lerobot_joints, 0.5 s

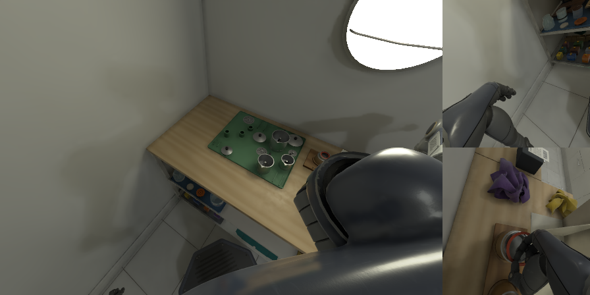R joints 102 78 -90 29 71 -83 106, 92 -786 910, 40 3 -91, -91 -6 -41, 0, tips 18 37 107, 20 51 106, 6 45 62, -10 43 56, -22 42 51. L joints -35 -54 21 75 13 9 19, 139 362 634, 0 0 -100, -100 -10 0, 96, tips 15 12 123, 21 -106 124, 4 -106 125, -13 -107 122, -28 -104 102. Torso joints 638. Base. Camera 98 -32 1491, 55 -25 -80, -41 -91 0
{"right_j1.pos": 101.7, "right_j2.pos": 78.2, "right_j3.pos": -89.6, "right_j4.pos": 29.1, "right_j5.pos": 71.1, "right_j6.pos": -83.4, "right_j7.pos": 106.4, "right_grip.pos": 0, "right_thumb_x.pos": 18.3, "right_thumb_y.pos": 36.8, "right_thumb_z.pos": 107.3, "right_index_x.pos": 19.8, "right_index_y.pos": 50.9, "right_index_z.pos": 106.4, "right_middle_x.pos": 6.2, "right_middle_y.pos": 45.1, "right_middle_z.pos": 62.5, "right_ring_x.pos": -9.9, "right_ring_y.pos": 43.0, "right_ring_z.pos": 56.1, "right_little_x.pos": -21.8, "right_little_y.pos": 41.5, "right_little_z.pos": 50.8, "left_j1.pos": -34.6, "left_j2.pos": -53.7, "left_j3.pos": 20.9, "left_j4.pos": 75.2, "left_j5.pos": 12.8, "left_j6.pos": 9.3, "left_j7.pos": 19.3, "left_grip.pos": 100, "left_thumb_x.pos": 15.0, "left_thumb_y.pos": 12.0, "left_thumb_z.pos": 123.1, "left_index_x.pos": 21.1, "left_index_y.pos": -105.7, "left_index_z.pos": 124.2, "left_middle_x.pos": 4.0, "left_middle_y.pos": -106.2, "left_middle_z.pos": 125.3, "left_ring_x.pos": -12.6, "left_ring_y.pos": -106.9, "left_ring_z.pos": 121.5, "left_little_x.pos": -28.2, "left_little_y.pos": -104.4, "left_little_z.pos": 102.2, "t1.pos": 638.2, "forward.pos": 0.0, "left.pos": 0.0, "turn_left.pos": 0.0}

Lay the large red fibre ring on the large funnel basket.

{"right_j1.pos": 101.0, "right_j2.pos": 76.5, "right_j3.pos": -89.2, "right_j4.pos": 26.7, "right_j5.pos": 70.5, "right_j6.pos": -81.3, "right_j7.pos": 105.4, "right_grip.pos": 0, "right_thumb_x.pos": 19.3, "right_thumb_y.pos": 43.9, "right_thumb_z.pos": 102.4, "right_index_x.pos": 19.8, "right_index_y.pos": 49.9, "right_index_z.pos": 107.4, "right_middle_x.pos": 6.1, "right_middle_y.pos": 44.4, "right_middle_z.pos": 63.1, "right_ring_x.pos": -10.0, "right_ring_y.pos": 43.2, "right_ring_z.pos": 56.0, "right_little_x.pos": -21.4, "right_little_y.pos": 41.5, "right_little_z.pos": 50.7, "left_j1.pos": -34.6, "left_j2.pos": -53.7, "left_j3.pos": 20.9, "left_j4.pos": 75.2, "left_j5.pos": 12.8, "left_j6.pos": 9.3, "left_j7.pos": 19.4, "left_grip.pos": 100, "left_thumb_x.pos": 15.0, "left_thumb_y.pos": 12.0, "left_thumb_z.pos": 123.1, "left_index_x.pos": 21.1, "left_index_y.pos": -105.7, "left_index_z.pos": 124.2, "left_middle_x.pos": 4.0, "left_middle_y.pos": -106.2, "left_middle_z.pos": 125.3, "left_ring_x.pos": -12.6, "left_ring_y.pos": -106.9, "left_ring_z.pos": 121.5, "left_little_x.pos": -28.2, "left_little_y.pos": -104.4, "left_little_z.pos": 102.2, "t1.pos": 638.2, "forward.pos": 0.0, "left.pos": 0.3, "turn_left.pos": 0.0}
